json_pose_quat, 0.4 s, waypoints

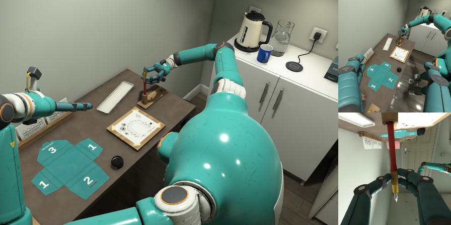R 444 -425 172, 36 93 -2, -93 36 0, 9, tips 0 -14 145, 12 12 146, -12 13 146. L 422 134 500, 13 -80 -59, -99 -15 -3, 126, tips 0 75 145, 12 -74 147, -12 -74 147. Base. Camera -18 533 999, 23 -67 -70, -93 -37 5
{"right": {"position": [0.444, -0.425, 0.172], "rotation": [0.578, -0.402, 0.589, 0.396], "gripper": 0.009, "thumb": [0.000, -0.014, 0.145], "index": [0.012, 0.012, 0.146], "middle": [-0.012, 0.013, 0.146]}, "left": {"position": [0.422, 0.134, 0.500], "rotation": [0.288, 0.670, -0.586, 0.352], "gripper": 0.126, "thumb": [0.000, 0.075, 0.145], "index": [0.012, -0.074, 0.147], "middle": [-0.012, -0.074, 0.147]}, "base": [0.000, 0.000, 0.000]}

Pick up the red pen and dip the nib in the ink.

{"right": {"position": [0.443, -0.408, 0.230], "rotation": [0.602, -0.459, 0.552, 0.350], "gripper": 0.000, "thumb": [0.000, 0.007, 0.133], "index": [0.012, -0.005, 0.138], "middle": [-0.012, -0.002, 0.138]}}
